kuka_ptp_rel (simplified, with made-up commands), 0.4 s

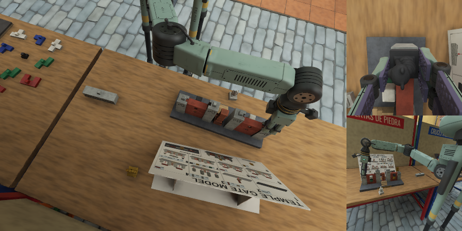R joints -20 107 -92 71 -74 82 2, 561 564 152, 0 21 -98, 100 0 0, 36. Torso joints 616. Base. Camera 891 274 761, -36 -8 -93, -34 94 5

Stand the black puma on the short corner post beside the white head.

PTP_REL {A1 0.10, A2 -0.67, A3 -0.52, A4 0.54, A5 -0.48, A6 -0.82, A7 0.25}
GRIP(27.7)
